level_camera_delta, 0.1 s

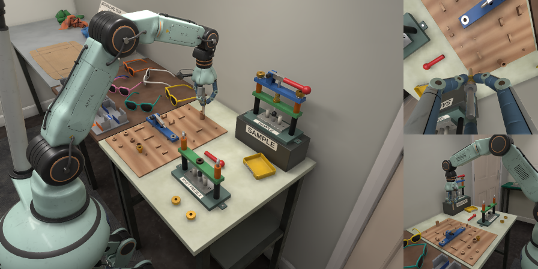R 9 642 1038, 0 100 -1, 36 1 93, 12, tips 0 -14 146, 13 7 146, -12 7 146. Base. Camera 813, 0 61 79, 100 0 0

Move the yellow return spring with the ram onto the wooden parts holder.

R498513544501500500488t500511495i484491491m515492491 B500500500
